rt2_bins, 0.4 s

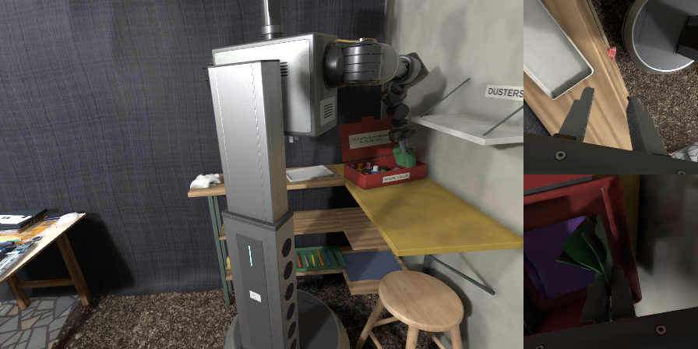R 702 -323 129, 22 -21 -95, 69 -65 31, 4. L 349 98 246, 0 0 -100, -100 3 0, 37. Base. Camera -738 -477 548, 76 54 -36, 55 -83 -8

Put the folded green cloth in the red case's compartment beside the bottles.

0 117 138 117 126 126 128 253 128 128 128 128 128 128 169 128 128 128
